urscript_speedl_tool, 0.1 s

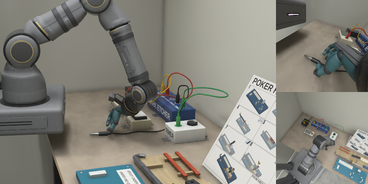R -99 536 1435, -51 86 -7, -13 0 99, 22, tips 14 16 90, 14 63 91, 5 37 62. Base. Camera 558, 0 27 96, 100 -1 0

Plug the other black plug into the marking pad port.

speedl(in_tool([-0.016, 0.001, 0.046, 0.00, 0.00, 0.00]), a=5)
rq_move(198)
set_thumb([0.000, 0.000, 0.000])
set_index([0.000, 0.000, 0.000])
set_middle([0.000, 0.000, 0.000])
set_base([0.000, 0.000, 0.00])
